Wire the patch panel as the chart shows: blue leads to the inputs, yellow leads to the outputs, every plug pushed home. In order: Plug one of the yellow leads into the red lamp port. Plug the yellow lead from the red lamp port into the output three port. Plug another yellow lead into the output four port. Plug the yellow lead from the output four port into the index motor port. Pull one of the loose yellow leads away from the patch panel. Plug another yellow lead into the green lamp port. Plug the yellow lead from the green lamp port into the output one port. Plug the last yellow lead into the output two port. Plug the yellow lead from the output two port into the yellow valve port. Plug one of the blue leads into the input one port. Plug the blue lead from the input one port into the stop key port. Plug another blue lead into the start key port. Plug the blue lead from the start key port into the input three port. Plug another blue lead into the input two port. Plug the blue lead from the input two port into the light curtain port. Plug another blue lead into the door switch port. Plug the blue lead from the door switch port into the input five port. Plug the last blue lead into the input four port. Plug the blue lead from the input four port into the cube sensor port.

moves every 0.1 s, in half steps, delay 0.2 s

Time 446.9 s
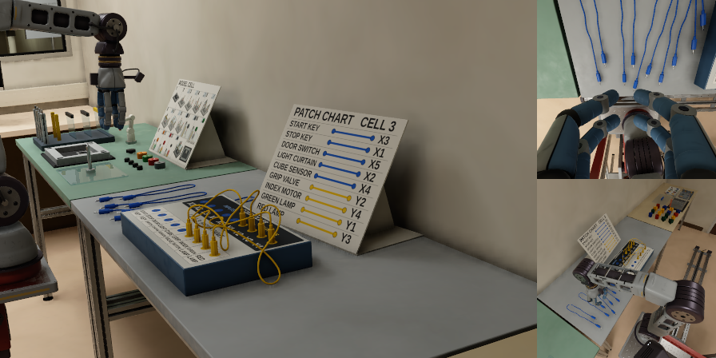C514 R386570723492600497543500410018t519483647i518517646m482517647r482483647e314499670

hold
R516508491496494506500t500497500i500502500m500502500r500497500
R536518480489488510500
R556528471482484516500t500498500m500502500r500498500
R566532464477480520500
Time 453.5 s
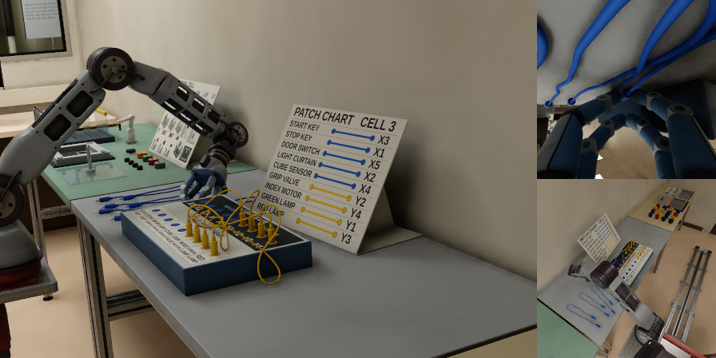C514 R439622691461555427588499452012t518487647i518515647m482505648r482492648e393533706

Rt500510496i500487495m500484492r500514492
hold
R500502500
hold
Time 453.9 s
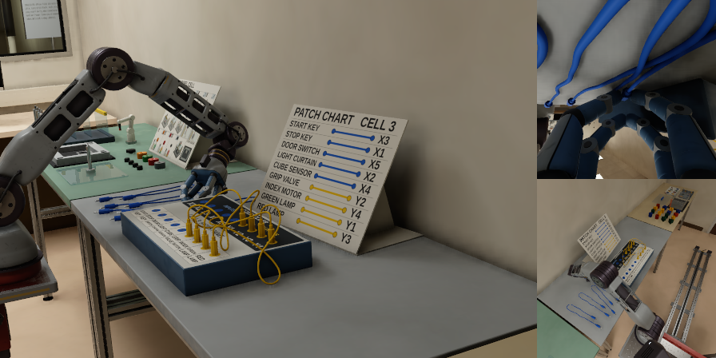C514 R439622691461555427588499452008t518488647i518512646m482504648r482493648e393533706

R500500500
R500492500501500497500
R499484498504502494500
R497476497511502490500
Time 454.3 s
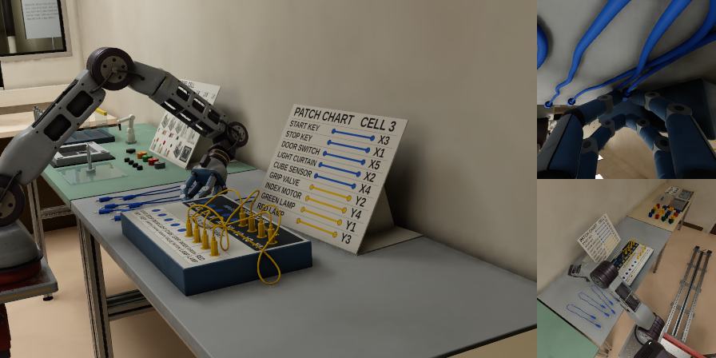C514 R439622691461555426588499452008t518488647i518512646m482504648r482493648e393533706

R496472495518504484500t501502499i500496499m500489495r500511495
R494462496522504478500t501500500i500499500m500490495r500510496
R494458496526506477500t500501500i500498500m500489495r500511496
R494456494529506474500t500502499i500496498m500491494r500512494
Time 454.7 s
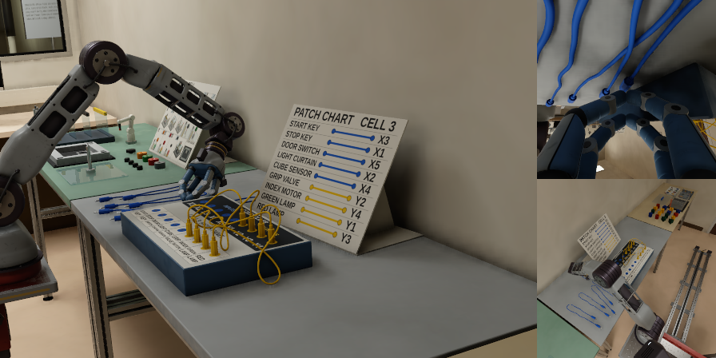C514 R439618690464563431587496451000t518494645i518506644m482504648r482493648e388527703

R496456493529506474500t500504499i500495498m500490494r500514494
R494456494529506474500t500504498i500494497m500488493r500515493
R494458496529506474500i500494498m500488494
R496458493527506474500t500499500i500500501m500494497r500507497
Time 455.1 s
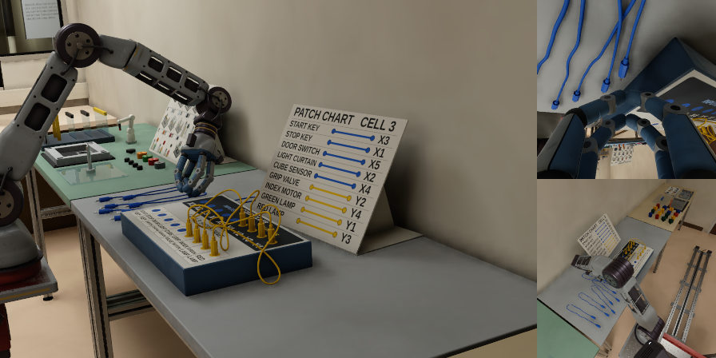C514 R438609690475581447584491446000t518493645i518506644m482505647r482494647e375516694

R498458492527504474500
R498460488529504474500m500494497
R499460485529506474500t500502499i500498498m500492496r500508496
R505464482527506474500t500505498i500493497m500488494r500512494
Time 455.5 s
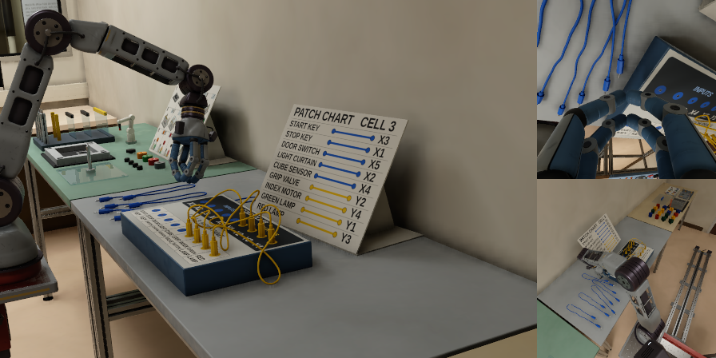C514 R438601689489593465579487441000t518492645i518507645m482506647r482494647e361507686

R508468479527506474500i500494497
R512476473530506475500t500502500i500498500m500493497r500507497
R515484468530506475500t500500501i500501500m500496497r500505497
R517492463527504474500
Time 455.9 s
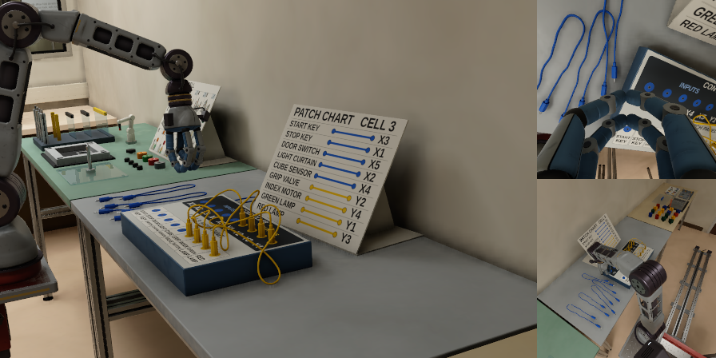C514 R439594686506599485574485435000t518493645i518506644m482506647r482494647e347502680

R519500462527504472500r500505497
R520510464529506474500t500504498i500495498m500491496r500509496
R518520465529506474500t500505497i500493497m500489495r500510495
R514532472527506474500m500490495
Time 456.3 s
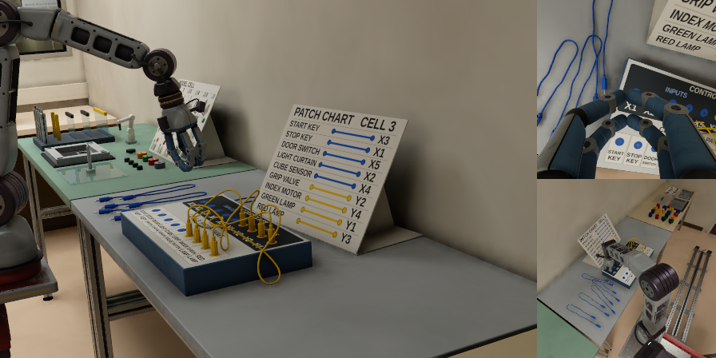C514 R443592680524597505569486429000t518493646i518507645m482506646r482494646e339501675

R510540478525506475500t500499500i500499500m500496498r500503498
R506540485522506478500i500501500
R502534493516504484500i500501500m500497498
R499528498510502491500t500499501i500502502m500504501r500496501
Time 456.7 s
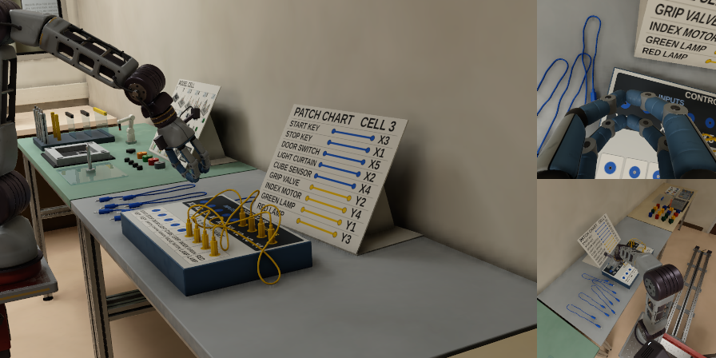C514 R447597674541588522564489424000t518493645i518506645m482506646r482494646e337500673

R500522500t500502501i500499502m500502501r500498501
R500514500t500503501i500498501r500499501
Rt500503500i500496500m500499500r500501500
Rt500503499i500494498m500497498r500504498
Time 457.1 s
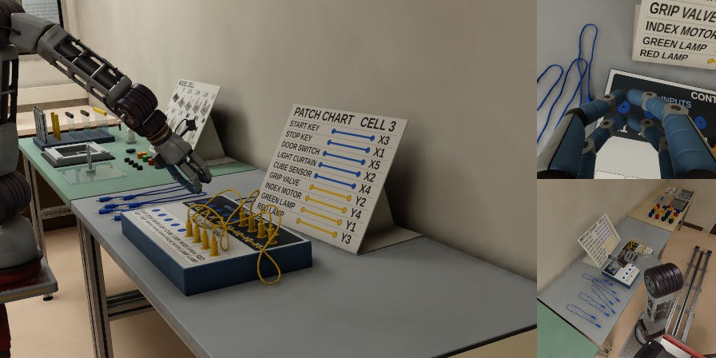C514 R447603673549583528561491422000t518493646i518508646m482508646r482492646e339501671

Rt500507497i500489495m500491496r500510495
R500500500498500501500t500504498i500493497m500495498r500505498
R496500508494498506500t500500499i500498498m500500499r500500499
R494500513489496510500t500493500i500505500m500507501r500493501
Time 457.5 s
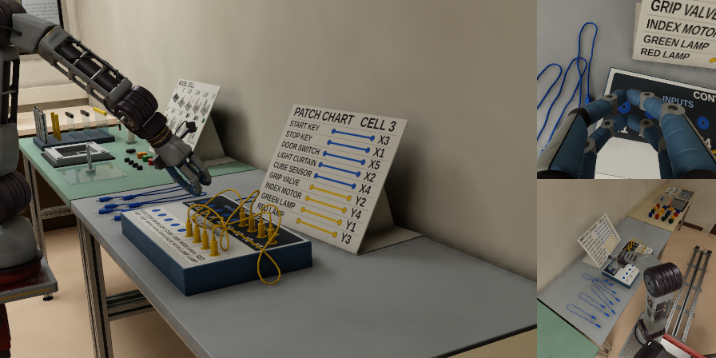C514 R447604673549583528561491422000t518495647i518506647m482506645r482494645e339501671

R493500517480494517500t500489500i500510500m500512501r500488501
R493498517474494523500i500510500
R495498516471494526500i500507500
R495496516469494527500m500502500r500498500
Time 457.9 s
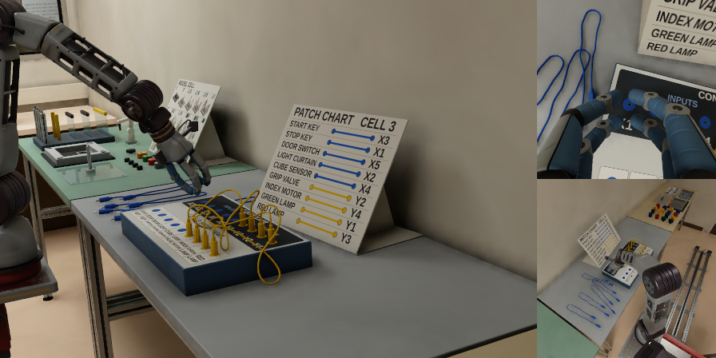C514 R446604676540589521565488425011t518486647i518513646m482514646r482486646e339501672

R495498518469494527500
R495498518469494527500m500499500
R497500516469494527500
R497500518469492527500r500501500
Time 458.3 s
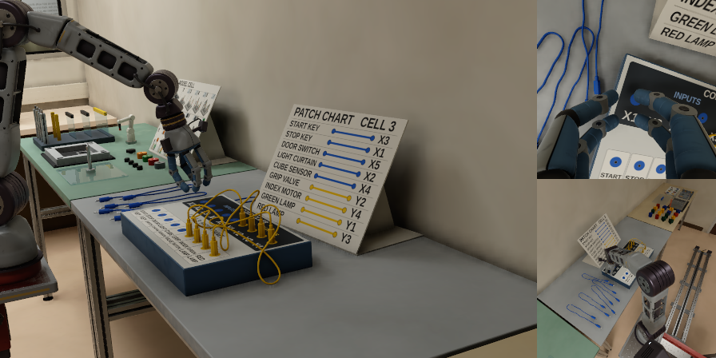C514 R444604679522598501571485431019t518483647i518517646m482518646r482482647e344502675

R496500520471492526500
R496502520471494526500
R495502518469494527500
R496504520469494529500
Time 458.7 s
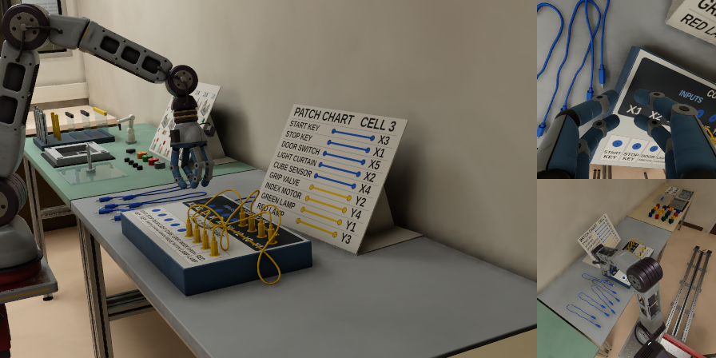C514 R442604682504598480577485438019t518483647i518517646m482517646r482483646e354504680

R496504520469494527500
R498508520469492527500
R498508520469492527500
R498510520471494526500
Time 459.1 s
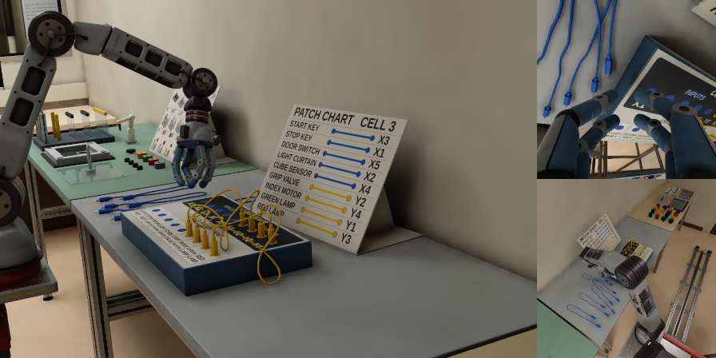C514 R441604685487590459582487445019t518483647i518517646m482517646r482483646e365509686

R498510520471494526500
R497512518469494527500
R499516517469494527500
R501516515471494526500
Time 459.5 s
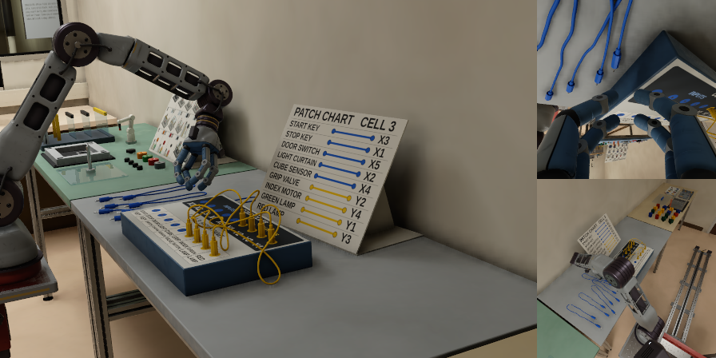C514 R440606689473576440587492451019t518483647i518517646m482517646r482483646e376516695

R501518510476494523500
R502516506483496514500
R501510504492498507500
hold
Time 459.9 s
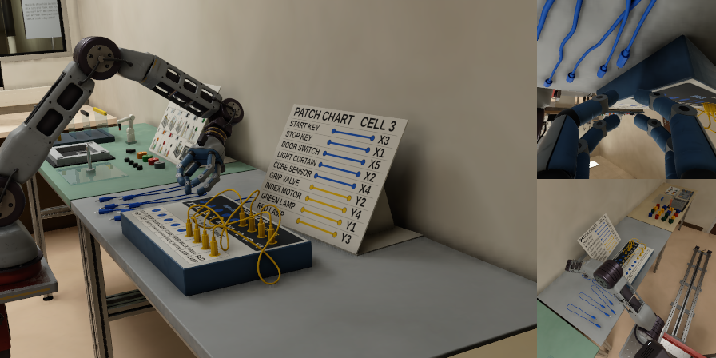C514 R440609691465558426590498456019t518483647i518517646m482517646r482483646e386526703

hold
R499500498
hold
hold
hold
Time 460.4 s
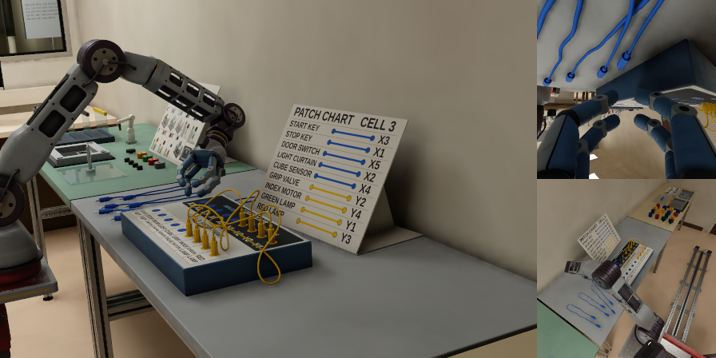C514 R440609691464555425590499456019t518483647i518517646m482517646r482483646e388528705

R499500498
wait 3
R509512508506500498500
R514524512513500494500
R517540513516500492500
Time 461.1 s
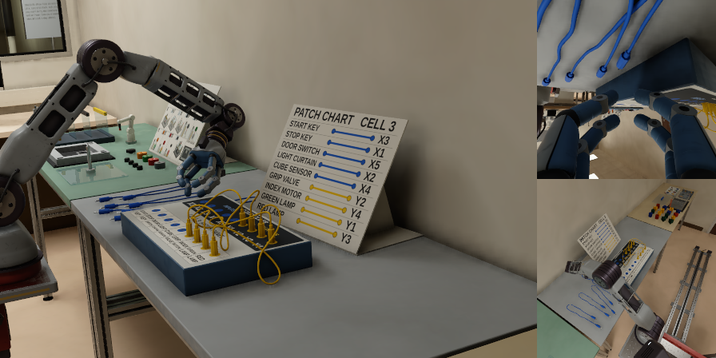C514 R440609691464555425590499456019t518483647i518517646m482517646r482483646e388528704

R512550511518498492500
R508550506
R503536501505500496500
R499522498
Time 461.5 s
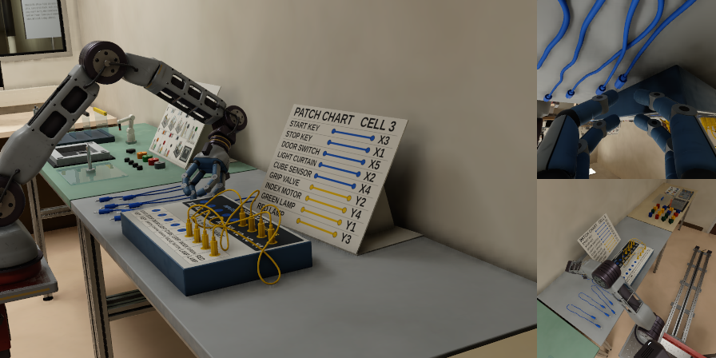C514 R443617693467564431590499457019t518483647i518517646m482517646r482483646e389529704

R494506496
R491502490
R487502485m500502501
R486502483495500504500
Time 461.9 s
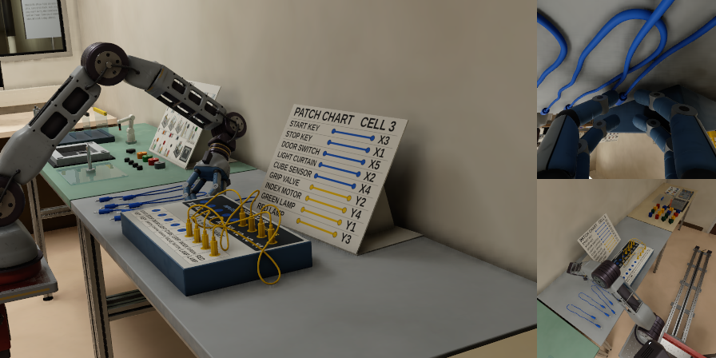C514 R443622694468566432590499457018t518484646i518517646m482516646r482483646e390530704

R487502485491500505500
R493504492484500508500m500505502
R496504495480500509500t501497501m500506502
R501504497485502507500t501498501m500507502
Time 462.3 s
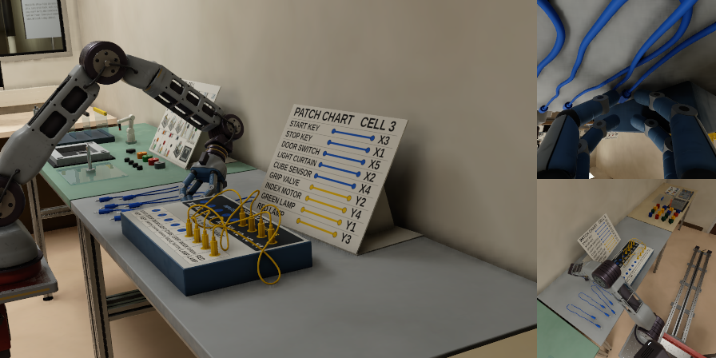C514 R441622692468564430590499457017t518485646i518517646m482513646r482483646e389529704

Rm500507501
Rt501497502m500507501
R499502496498500501500m500508501
hold
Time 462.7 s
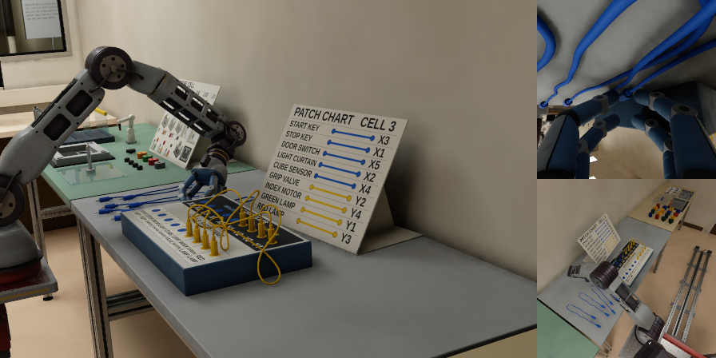C514 R440622691464556425590499456018t518484646i518517646m482514646r482483646e392533706

Rm500509502
R499502498t500496502
R498502501t500495502
R496500499
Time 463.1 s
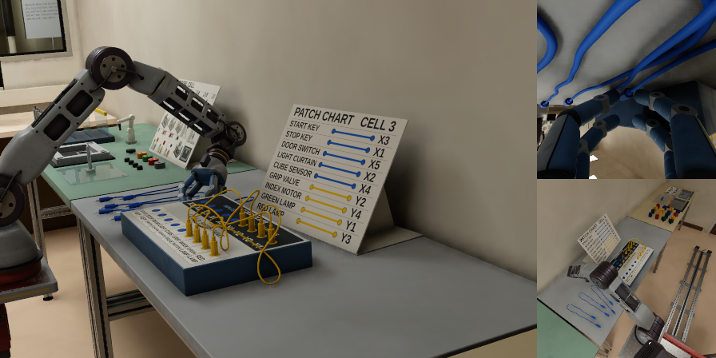C514 R440622692464555425590499456017t519485646i518517646m482516646r482483646e392533707

hold
Rt501495501m500506501
hold
Rm500505501
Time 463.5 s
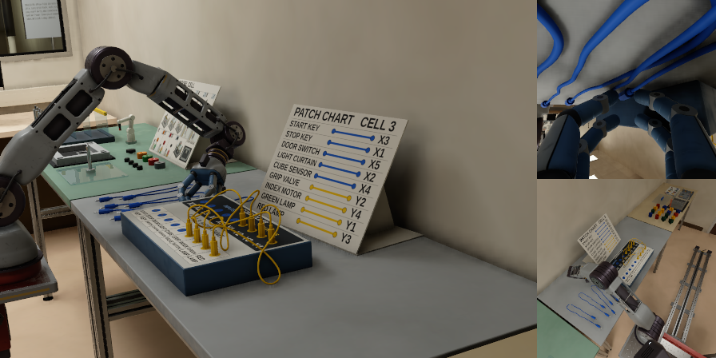C514 R439622692464555425590499456019t518483647i518517646m482519647r482483646e392533707

hold
Rm500504501
R498500494
R495500491m500503501
hold
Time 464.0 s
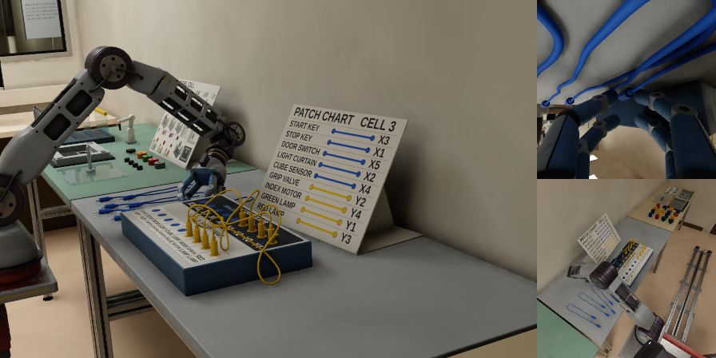C514 R439622692464555424590499457019t518482647i518517646m482519647r482483646e392533707

R498502492t500498500
hold
Rt500499500m500503500
R500502494
Rt500500501
Rm500504501
Rt500501500i500499500m500501501r500501500
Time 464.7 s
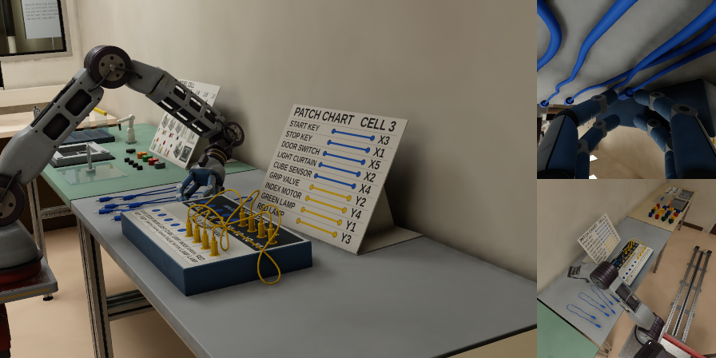C514 R439622691465555424590499457020t518481647i518517646m482516646r482483646e391532707

Rt500505499i500496500m500497500r500505500
Rt500506499m500496500
Ri500496500m500496500r500505500
Rt500505500i500495500m500496501r500505500
Rt501500500i500501500m500496500r500505500
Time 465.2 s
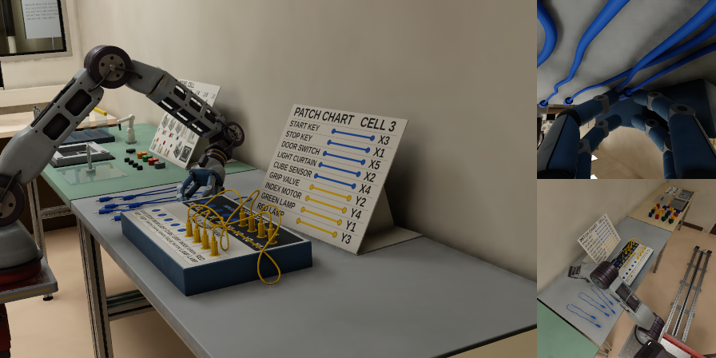C514 R439622691464555424590499457014t518485647i518515646m482513646r482486647e391532706

Ri500501500m500495500r500505500
Rm500495500r500505500
Rm500495500r500505500
Rm500495500r500506500
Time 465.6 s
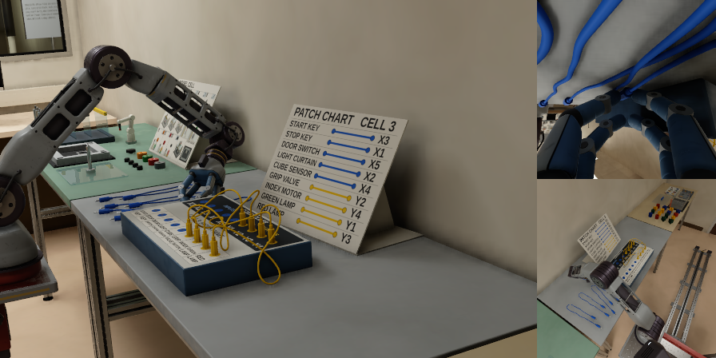C514 R439622690464555425590499456014t518486647i518515647m482508647r482493647e392532706

Rm500493499r500507499
Rt500502500i500496499m500495498r500505498
Rt500506498i500491497m500490495r500510495
Rt500509497i500487495m500486493r500514493
Rr500514493
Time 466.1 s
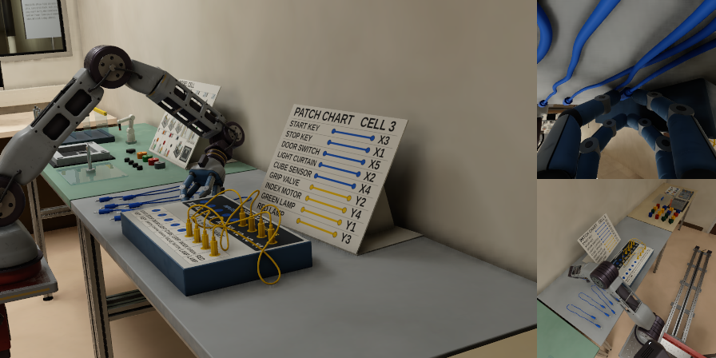C514 R439622690464555425590499456013t518486647i518515647m482507648r482494648e392532706

hold
hold
R499492498501500497500
R499482498507500496500
